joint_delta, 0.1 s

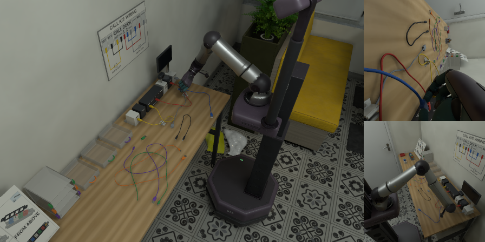R joints 7 63 -26 87 -98 -81 -22, 578 -50 900, 59 29 -75, -38 92 5, 5, tips 17 33 106, 18 60 108, 6 45 62, -10 43 56, -22 42 51. Torso joints 763. Base. Camera -123 1251 2112, 32 -62 -72, -88 -47 0

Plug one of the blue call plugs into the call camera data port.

R497506515495590575555495t501507496i502490495m500499501r500500500l501499501 B500500500
